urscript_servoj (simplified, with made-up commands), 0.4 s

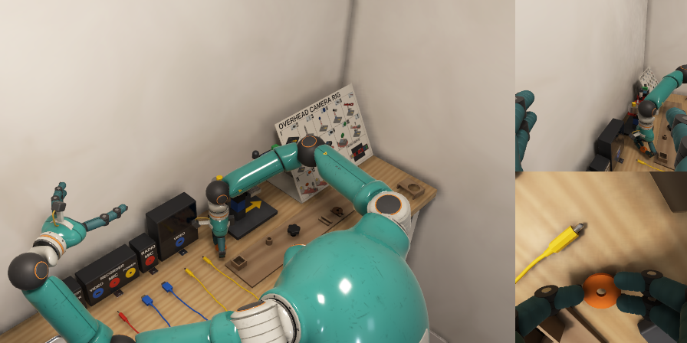R joints 97 36 -91 86 -86 72 -76, 483 -46 19, 0 -1 -100, 82 -57 0, 27, tips 0 -24 129, 12 19 130, -12 21 130. L joints 56 49 39 93 103 -97 62, 467 343 469, 50 -87 -7, -87 -49 -11, 126, tips 0 75 145, 12 -74 147, -12 -74 147. Torso joints 475. Base. Camera -445 738 1297, 55 -56 -62, -70 -71 2
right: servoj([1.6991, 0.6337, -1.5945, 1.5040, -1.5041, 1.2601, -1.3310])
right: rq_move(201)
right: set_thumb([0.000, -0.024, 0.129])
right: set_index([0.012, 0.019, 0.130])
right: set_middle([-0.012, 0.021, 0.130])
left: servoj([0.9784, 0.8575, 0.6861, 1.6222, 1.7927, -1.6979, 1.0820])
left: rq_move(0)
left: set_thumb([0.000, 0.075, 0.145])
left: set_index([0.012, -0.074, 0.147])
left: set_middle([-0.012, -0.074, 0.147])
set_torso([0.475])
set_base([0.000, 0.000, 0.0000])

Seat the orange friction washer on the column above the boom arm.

right: servoj([1.7941, 0.7139, -1.5734, 1.6839, -1.4455, 1.3031, -1.2401])
right: rq_move(231)
right: set_thumb([0.000, -0.021, 0.128])
right: set_index([0.012, 0.017, 0.129])
right: set_middle([-0.012, 0.018, 0.129])
left: servoj([0.9769, 0.8565, 0.6856, 1.6220, 1.7920, -1.6980, 1.0813])
set_base([0.000, 0.000, 0.0001])
